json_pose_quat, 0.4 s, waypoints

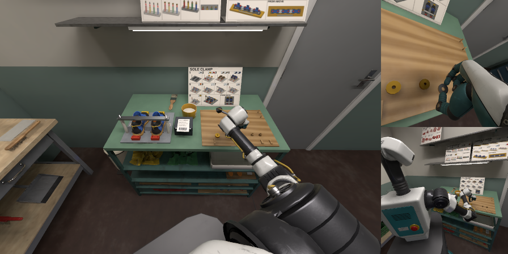R 429 -565 98, -2 1 -100, 40 -91 -1, 9, tips 18 30 107, 18 62 108, 6 45 63, -10 42 56, -22 42 51. Base. Head -30 45. Camera 61 -47 710, 61 -35 -71, -50 -87 0
{"arm": {"position": [0.429, -0.565, 0.098], "rotation": [0.005, -0.978, -0.207, 0.012], "gripper": 0.009, "thumb": [0.018, 0.030, 0.107], "index": [0.018, 0.062, 0.108], "middle": [0.006, 0.045, 0.063], "ring": [-0.010, 0.042, 0.056], "little": [-0.022, 0.042, 0.051]}, "base": [0.000, 0.000, 0.000], "head": [-0.524, 0.785]}

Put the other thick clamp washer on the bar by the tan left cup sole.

{"arm": {"position": [0.512, -0.442, 0.137], "rotation": [0.004, -0.942, -0.334, 0.006], "gripper": 0.000, "thumb": [0.017, 0.033, 0.104], "index": [0.019, 0.057, 0.105], "ring": [-0.010, 0.042, 0.057]}, "head": [-0.522, 0.784]}
